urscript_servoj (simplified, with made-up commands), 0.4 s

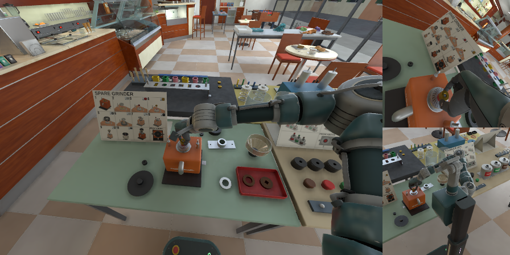R joints 104 28 -111 115 65 -46 57, 480 77 186, -2 0 -100, 72 69 -1, 9, tips 16 31 124, 16 65 125, 7 45 62, -10 42 56, -22 41 51. Torso joints 692. Base. Head 6 46. Camera 135 6 635, 69 7 -72, 10 -99 0
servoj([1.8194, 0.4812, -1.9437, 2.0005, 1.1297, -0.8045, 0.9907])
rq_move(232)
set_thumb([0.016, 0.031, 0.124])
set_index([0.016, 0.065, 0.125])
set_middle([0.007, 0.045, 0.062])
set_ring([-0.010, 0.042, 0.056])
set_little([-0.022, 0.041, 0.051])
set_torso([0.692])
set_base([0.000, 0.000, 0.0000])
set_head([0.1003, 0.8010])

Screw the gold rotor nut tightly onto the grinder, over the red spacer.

servoj([1.7816, 0.2606, -1.8679, 1.9868, 1.0321, -1.4456, 1.9027])
rq_move(255)
set_thumb([0.018, 0.045, 0.119])
set_index([0.018, 0.048, 0.120])
set_middle([0.007, 0.044, 0.063])
set_ring([-0.011, 0.043, 0.056])
set_little([-0.021, 0.041, 0.051])
set_torso([0.691])
